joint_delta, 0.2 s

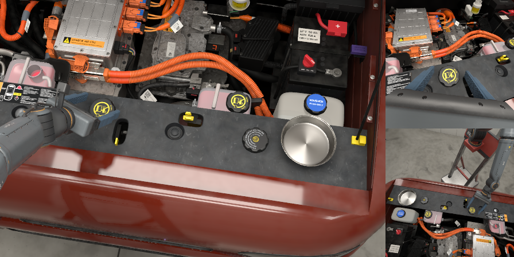R joints -56 37 108 -91 21 -62, 508 538 41, 60 26 -76, 39 -92 0, 98. Torso joints 665. Camera 405 -62 1201, 22 31 -93, 81 -59 -1

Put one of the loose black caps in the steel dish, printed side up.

R502519494459499541500
